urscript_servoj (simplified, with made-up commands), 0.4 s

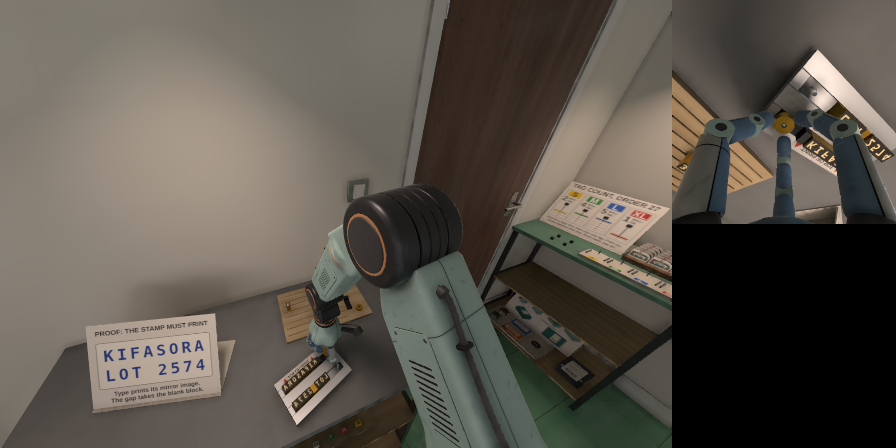R joints -9 29 117 -2 28 -110, 420 67 43, -1 0 -100, -50 87 0, 29, tips 0 -23 146, 20 11 147, -19 11 146. Torso joints 301. Base. Camera 54 178 726, 80 -31 -52, -36 -93 0
servoj([-0.1536, 0.5145, 2.0379, -0.0328, 0.4914, -1.9139])
rq_move(203)
set_thumb([0.000, -0.023, 0.146])
set_index([0.020, 0.011, 0.147])
set_middle([-0.019, 0.011, 0.146])
set_torso([0.301])
set_base([0.000, 0.000, 0.0000])

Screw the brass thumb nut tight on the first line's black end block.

servoj([-0.1502, 0.5268, 2.0391, -0.0211, 0.4760, -2.1938])
rq_move(202)
set_index([0.020, 0.010, 0.147])
